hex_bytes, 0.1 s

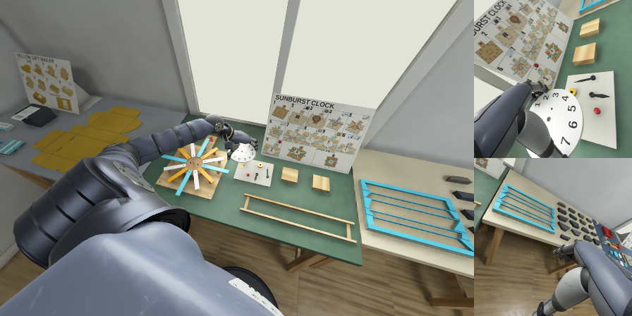R 563 462 -145, 0 100 0, 63 0 78, 96, tips 15 -12 123, 21 106 124, 4 106 125, -13 107 122, -28 104 102. L 24 618 515, 3 100 -3, -93 2 -38, 96, tips 15 19 119, 21 -114 119, 4 -115 119, -12 -112 119, -28 -109 99. Base. Head 39 52. Camera 703, 0 78 62, 100 0 0

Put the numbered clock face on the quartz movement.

80080080080080080000080080080080080080080080080080080080080080080079B9077EA807812810000800800800800800800800800800800800800800800800800800800800800
